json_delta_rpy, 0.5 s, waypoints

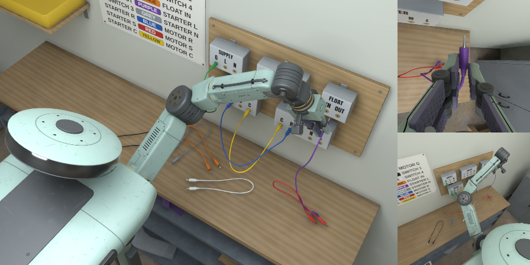R 660 -416 442, 37 -39 -84, 0 -91 42, 11. Base. Camera -202 -593 1410, 52 37 -77, 56 -83 -1

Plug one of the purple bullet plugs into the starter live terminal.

{"arm": {"position": {"x": -0.7, "y": -0.2, "z": 5.0}, "rotation": {"roll": -0.1, "pitch": 0.0, "yaw": 0.1}, "grip": 0.00}, "base": {"forward": -0.1, "left": 0.0, "turn_left": 0.0}}
